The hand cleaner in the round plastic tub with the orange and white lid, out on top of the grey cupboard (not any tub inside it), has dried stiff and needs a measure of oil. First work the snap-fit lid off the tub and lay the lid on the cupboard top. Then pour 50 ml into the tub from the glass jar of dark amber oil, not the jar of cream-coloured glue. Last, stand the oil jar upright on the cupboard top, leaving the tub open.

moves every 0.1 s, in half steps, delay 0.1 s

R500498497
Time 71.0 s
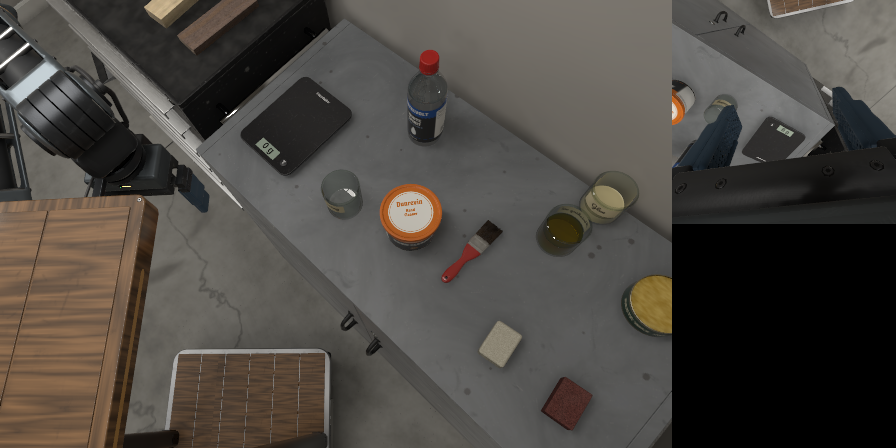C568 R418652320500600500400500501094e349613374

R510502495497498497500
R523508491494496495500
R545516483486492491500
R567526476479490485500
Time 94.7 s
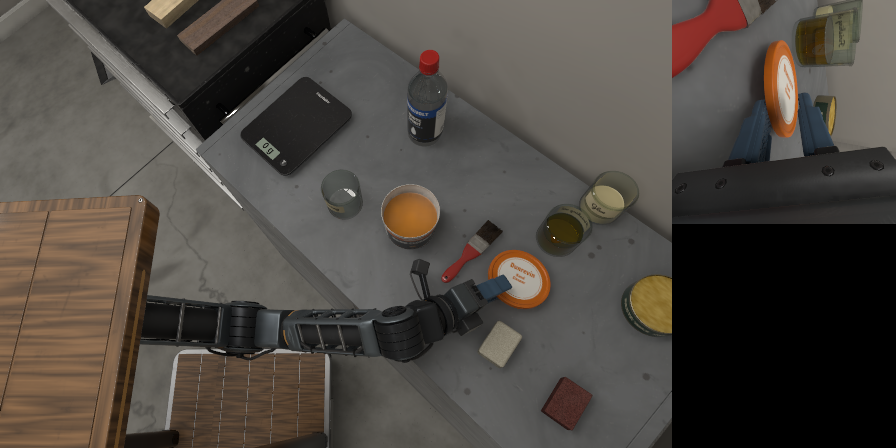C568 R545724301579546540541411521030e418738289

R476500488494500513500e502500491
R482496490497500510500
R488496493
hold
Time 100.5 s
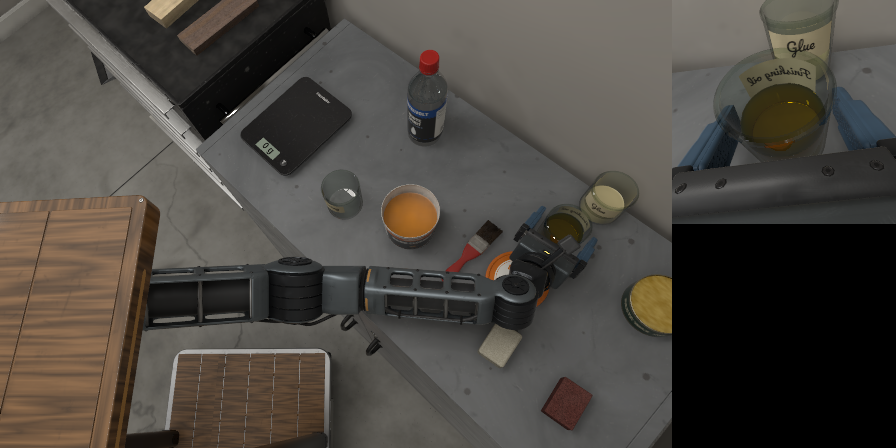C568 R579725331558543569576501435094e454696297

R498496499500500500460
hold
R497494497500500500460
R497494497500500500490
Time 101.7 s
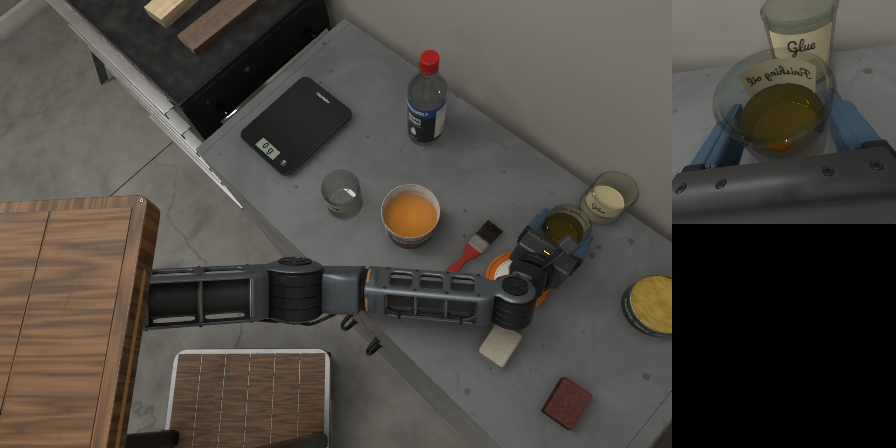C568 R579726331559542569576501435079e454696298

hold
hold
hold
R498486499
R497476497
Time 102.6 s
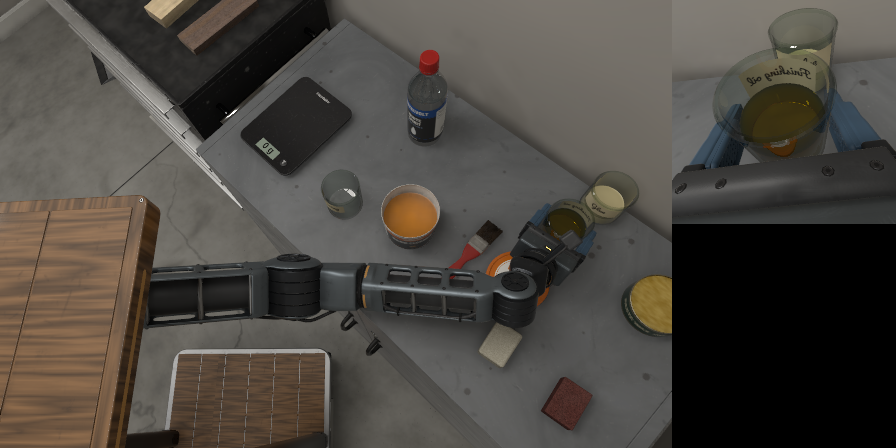C568 R578718331558542569577500436079e454697299

R450438500497494495500
R435438503495490493500e470544517
R421440504495488490500
R412444505495486490500
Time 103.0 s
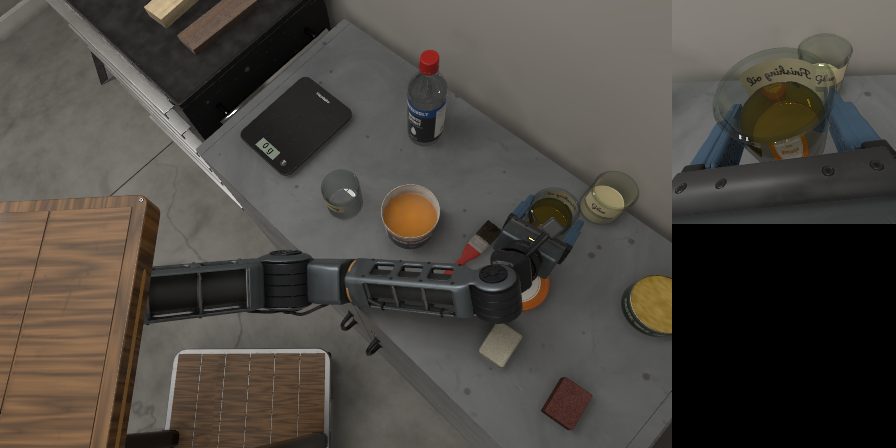C568 R567706331557542571579494439079e449704304

R411452503492486488500
R417460503492486485500
R422470502490488484500
R425476502488488480500
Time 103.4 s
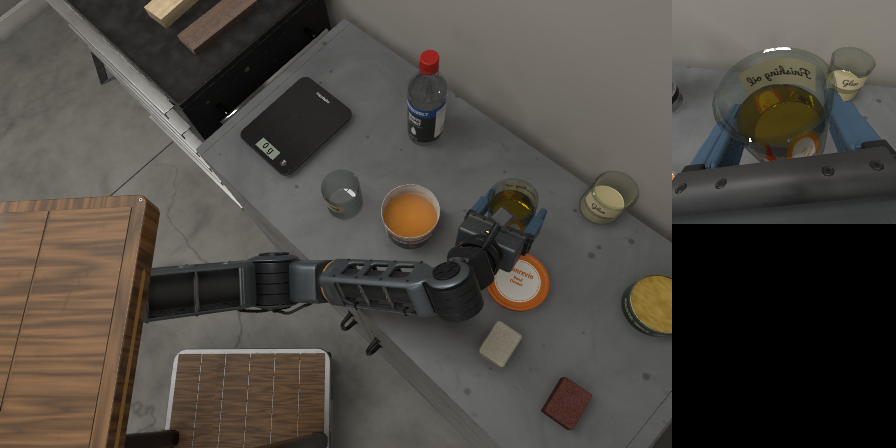C568 R549698332555541573583483447079e440714307

R431484502487488476500
R438490500485490474500
R442494501487492476500
R445494500488492474500
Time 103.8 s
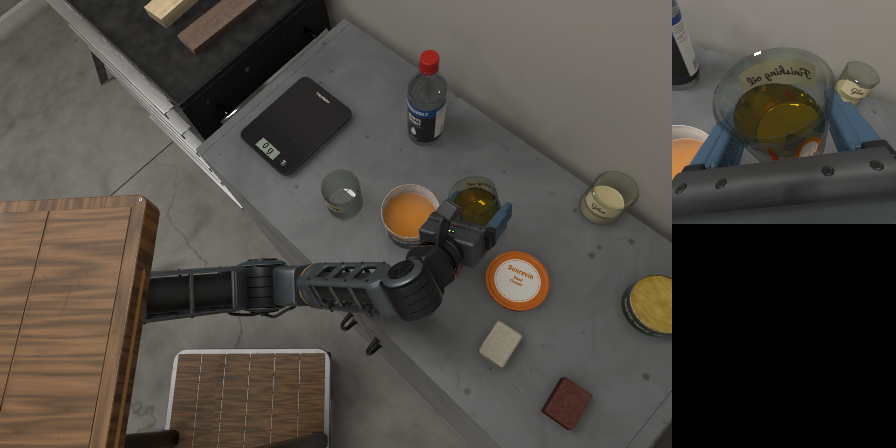C568 R536695332556540572582464456079e432723307

R453496500490492478500
R463496500491494482500
R474496499495496488500
R483494499496498492500
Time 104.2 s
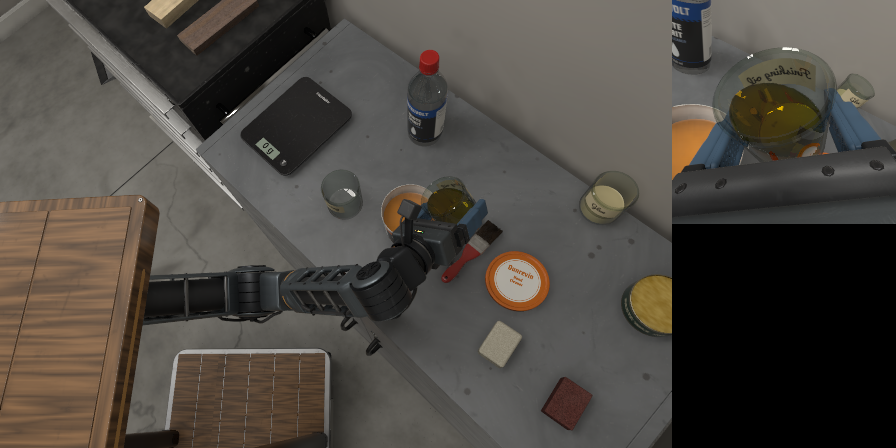C568 R528695332559537572578450462079e425730306

hold
hold
R497496497
hold
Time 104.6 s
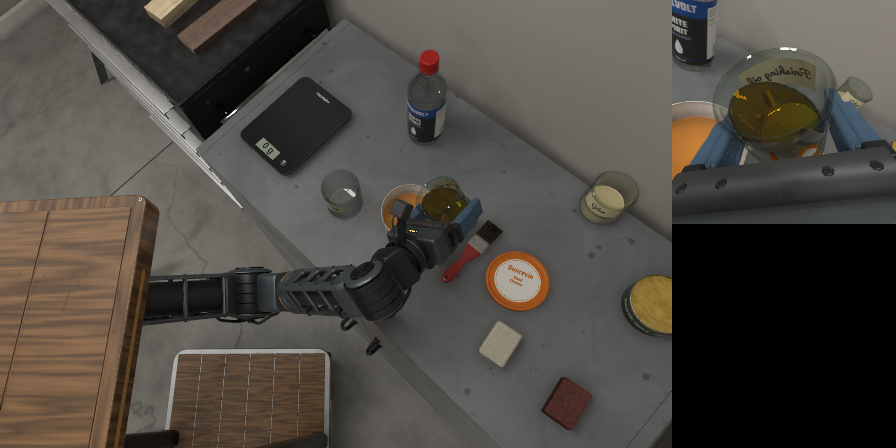C568 R526695333559536572577447464079e423732305

hold
hold
hold
hold
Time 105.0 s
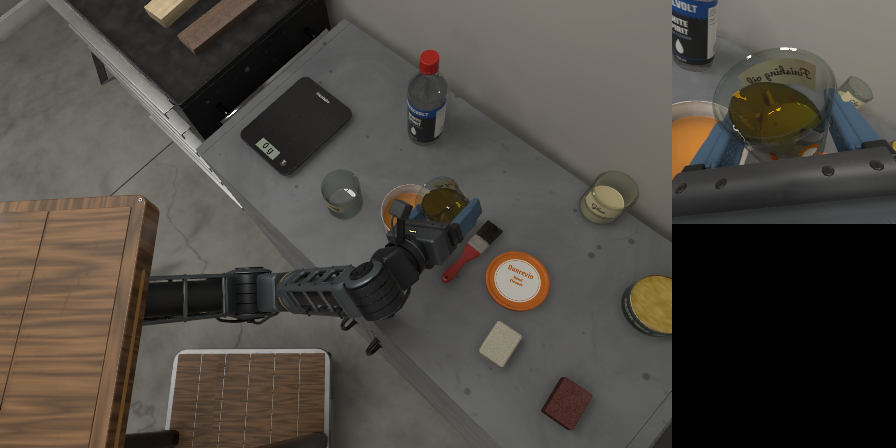C568 R525695332559536572577447464079e423732305

hold
hold
R497500497495500490500
R496504499491500482500
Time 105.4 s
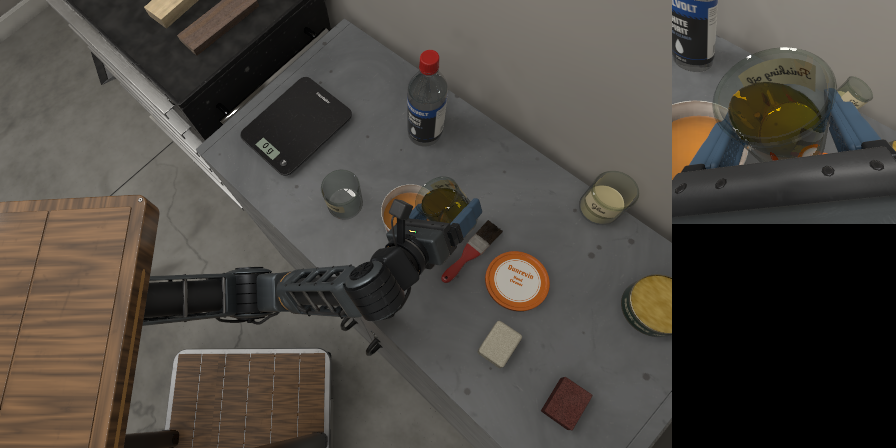C568 R526695332559536572576447464079e423732305

R494502500491500482500e482518487
R496496499494500485500
R498492496494500485500
R498490499495500488500
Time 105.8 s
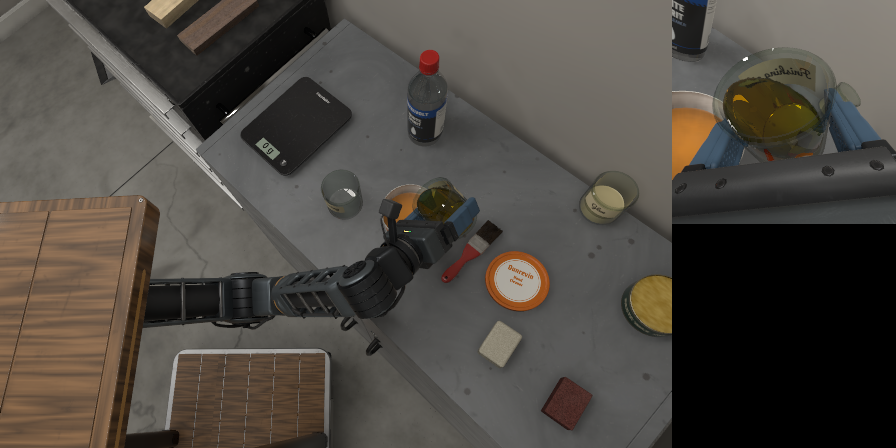C568 R525696333564532570569435467079e420735303

R500492497495500488500
R500492497495500488500
R500492497493500486500
R498490499493500486500
